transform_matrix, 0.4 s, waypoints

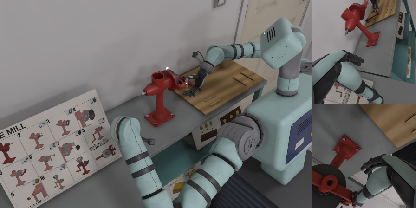R 459 74 977, 1 100 0, -21 0 -98, 51, tips 8 7 101, 20 71 106, 6 72 105. L 336 445 984, 0 0 -100, -77 64 0, 81, tips 13 10 103, 18 -89 104, 3 -89 105. Base. Camera -236 818 1779, 58 -47 -67, -63 -77 0
right matrix: 0.977 -0.212 0.008 0.459 -0.008 0.001 1.000 0.074 -0.212 -0.977 -0.001 0.977; gripper: 0.051; thumb: 0.008 0.007 0.101; index: 0.020 0.071 0.106; middle: 0.006 0.072 0.105
left matrix: -0.642 -0.767 0.001 0.336 -0.767 0.642 -0.003 0.445 0.002 -0.003 -1.000 0.984; gripper: 0.081; thumb: 0.013 0.010 0.103; index: 0.018 -0.089 0.104; middle: 0.003 -0.089 0.105
base: 0.000 0.000 0.000

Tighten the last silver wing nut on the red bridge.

right matrix: 0.978 -0.209 0.008 0.459 -0.009 -0.002 1.000 0.078 -0.209 -0.978 -0.003 0.978; gripper: 0.056; thumb: 0.012 0.003 0.103; middle: 0.005 0.072 0.105
left matrix: -0.642 -0.767 0.000 0.336 -0.767 0.642 -0.005 0.446 0.003 -0.003 -1.000 0.983
